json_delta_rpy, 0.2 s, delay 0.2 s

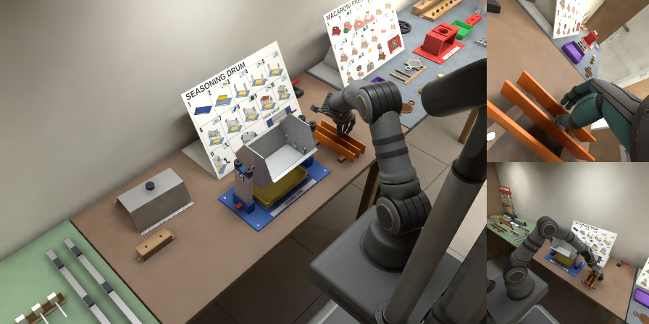R 438 -311 46, 0 -1 -100, 0 -100 1, 18, tips 12 24 104, 20 55 105, 5 55 105. Base. Camera -169 741 1116, 50 -48 -72, -70 -72 -1

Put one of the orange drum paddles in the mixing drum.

{"arm": {"grip": 0.23}}
